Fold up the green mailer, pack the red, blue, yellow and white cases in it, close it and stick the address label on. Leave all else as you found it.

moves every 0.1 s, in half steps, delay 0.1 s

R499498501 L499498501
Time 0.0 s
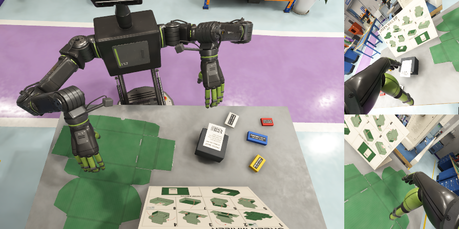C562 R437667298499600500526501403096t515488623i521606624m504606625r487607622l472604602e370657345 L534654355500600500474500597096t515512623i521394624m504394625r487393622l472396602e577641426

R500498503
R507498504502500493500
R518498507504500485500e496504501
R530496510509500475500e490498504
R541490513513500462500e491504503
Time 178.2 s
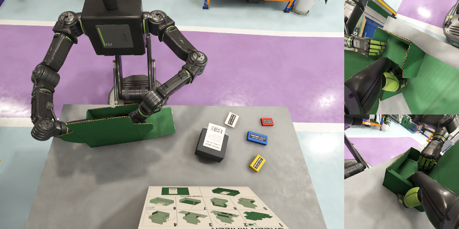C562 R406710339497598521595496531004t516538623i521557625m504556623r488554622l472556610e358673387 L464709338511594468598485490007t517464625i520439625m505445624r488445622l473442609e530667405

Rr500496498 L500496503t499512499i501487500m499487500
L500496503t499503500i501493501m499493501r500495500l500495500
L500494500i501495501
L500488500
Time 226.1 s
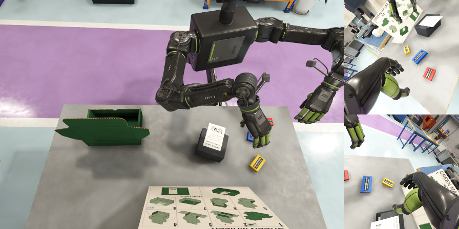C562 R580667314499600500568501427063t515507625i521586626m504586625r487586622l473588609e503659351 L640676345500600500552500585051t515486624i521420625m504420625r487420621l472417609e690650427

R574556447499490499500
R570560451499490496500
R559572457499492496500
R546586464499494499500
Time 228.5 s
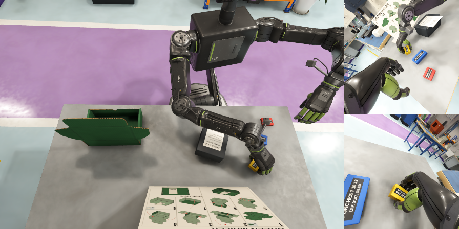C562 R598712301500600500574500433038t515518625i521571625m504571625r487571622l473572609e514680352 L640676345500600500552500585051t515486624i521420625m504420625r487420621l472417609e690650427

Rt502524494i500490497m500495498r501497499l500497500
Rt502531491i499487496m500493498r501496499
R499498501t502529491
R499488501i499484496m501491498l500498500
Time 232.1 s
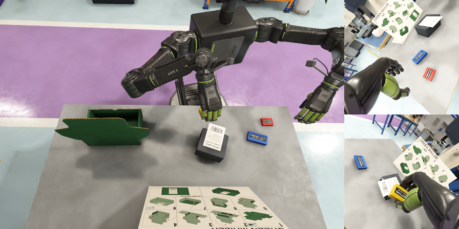C562 R534669342501600499530499405034t515520624i522569625m504569625r487569622l473567610e459658369 L640676345500600500553500585051t515486624i521420625m504420625r487420621l472417609e690650427

R399516542503518500500
R399516542501518501500
R399516542501518501500
R400516541501518501500
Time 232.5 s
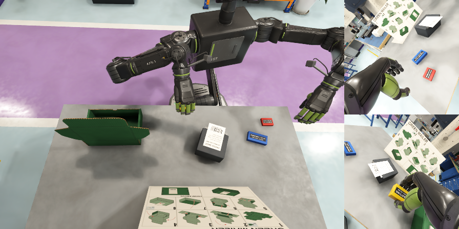C562 R515673350501600499518499402034t515520624i522569625m504569625r487569622l473567610e445659385 L640676345500600500553500585051t515486624i521420625m504420625r487420621l472417609e690650427

R400514541500516503500
R399514534500516503500
R397514517500514500500
R397514494500510500500
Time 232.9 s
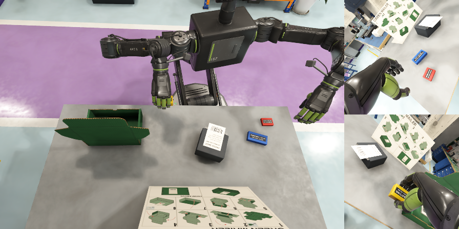C562 R492676358500600500506500400034t515520624i522569625m504569625r487569622l473567610e432658418 L640676346500600500553500585051t515486624i521420625m504420625r487420621l472417609e690650427

R401514470
R404514453e501504538
R405512448
R406512446
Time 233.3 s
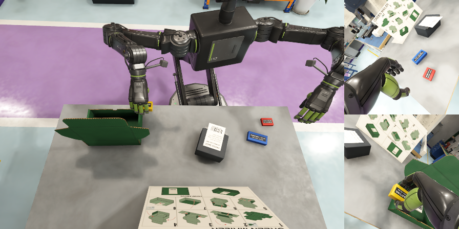C562 R468680350501600500503500400034t515520624i522569625m504569625r487569622l473567610e432656437 L640676346500600500552500585051t515486624i521420625m504420625r487420621l472417609e690650427

R407514448
R417528452
R438556462
R462582475
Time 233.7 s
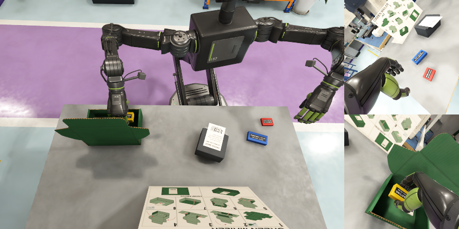C562 R450688340501600500503500400034t515520624i522569625m504569625r487569622l473567610e432656436 L640676345500600500552500585051t515486624i521420625m504420625r487420621l472417609e690650427

R486598488e500506508
R500596497
R507576499499500501500
R506550500t500513498i499494499m500496499r500498499
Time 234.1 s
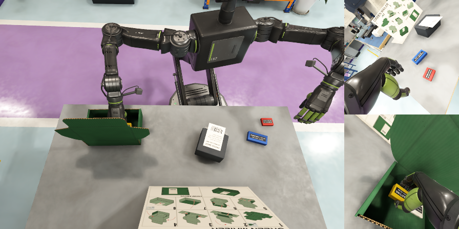C562 R447707339501600500503500400034t515520624i522569625m504569625r487569622l473567610e432657437 L640676345500600500553500585051t515486624i521420625m504420625r487420621l472417609e690650427

R504522499t500501500i500499500m500499500r500499500l500499500
Rt500498500i500502500m500502500r500502500l500502500
Rt500496500i501504500m500504500r500505500l500505500
Rt500492500i500509500m500510500r500511500l500511500
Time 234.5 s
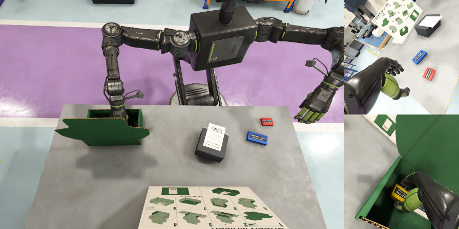C562 R448711338501600499503499400038t515518624i521571625m504571625r487570622l473568610e432656437 L640676346500600500552500585051t515486624i521420625m504420625r487420621l472417609e690650427

R503500503t500491500i500509500m500510500r500511500l500515500
Rt500492500r500507500l500510499
Rt500494500m500502500l500505499
hold
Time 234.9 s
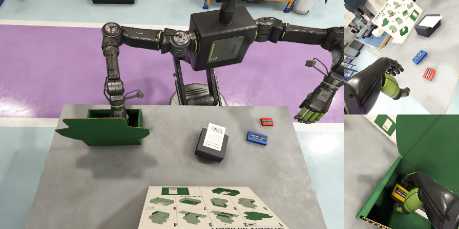C562 R448711338501600500503500400055t515510624i522581625m504581625r487581622l473583609e432656437 L640676346500600500552500585051t515486624i521420625m504420625r487420621l472417609e690650427

Rt500497500
R501486501t500499500
R501454501
R500428500t500503500
R501422501
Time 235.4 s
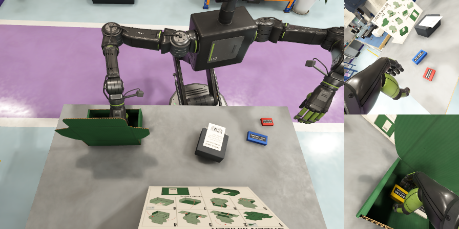C562 R448705339501600500503500400057t515509624i522581625m504581625r487581622l473584609e432656437 L640676345500600500553500585051t515486624i521420625m504420625r487420621l472417609e690650427

R503422500t500503500
R503422500e499506484
R501438501e499506484
R501468501e499506493
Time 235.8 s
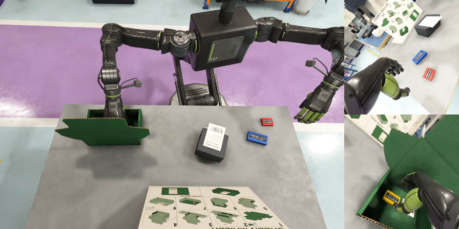C562 R448690338500600500503500400054t515512624i522581625m504581625r487581622l473584609e432656436 L640676346500600500552500585051t515486624i521420625m504420625r487420621l472417609e690650427

Re500500497
hold
hold
R525478534500504500500t500494500i499507500m500507500r500507500l500504501 L483520505500484500500t500506500i500494500m500494500r500494500l500495500
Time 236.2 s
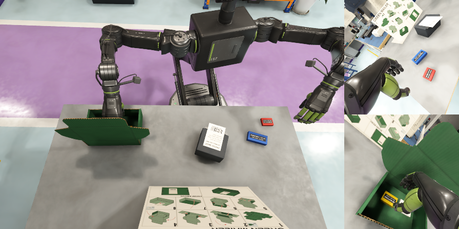C562 R448687338501600500503500400054t515512624i522581625m504581625r487581622l473584609e432657435 L640676346500600500552500585051t515486624i521420625m504420625r487420621l472417609e690650427

R551460567500506500500 L463542511500468500500
R568456573500506500500i500505500l501502500 L457550516500464500500
R581464561500508500500l500502499e503500517 L459550515500464500500
R594476537501508499500e497500483 L456552512500464500500
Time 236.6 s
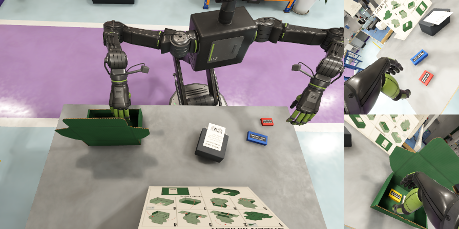C562 R459679351500600499498499400066t515507624i521587625m504587625r487588622l473587610e433656442 L632685348501600500532500595063t515492624i521415625m504414625r487414621l472412609e689651426

R603488511501506499500e495496443 L457550511501462501500
R608496496501506499500e494500411 L457550511501462501500
R610500490501506499500e500506383 L459546509499466501500
R610500487501506499500e512514360 L476528507499480501500
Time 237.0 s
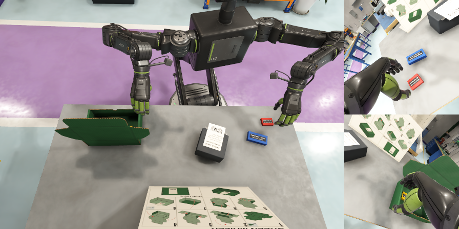C562 R478677354500600499493499400066t515506624i521588625m504588625r487588622l472590609e432656431 L624695350500600500508500600063t515492624i521414625m504414625r487414621l472412609e687651421

R609500489501506499500
R609498489501506499500 L503500500500498500500
R609498486501506499500e574520336 Le499498499
R608498484501506499500e587496360 Le501498501
